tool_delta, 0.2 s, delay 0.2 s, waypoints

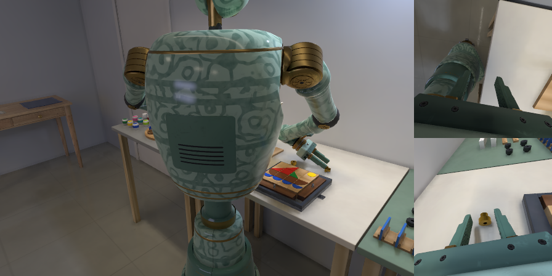R 498 587 1078, 72 50 -48, -55 -1 -83, 44. L -38 542 1092, 0 100 1, 77 -1 64, 49. Base. Camera 628, -2 38 92, 100 4 0

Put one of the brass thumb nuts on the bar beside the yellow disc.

R495501511500500500500 L500500500499499500501 B500500500
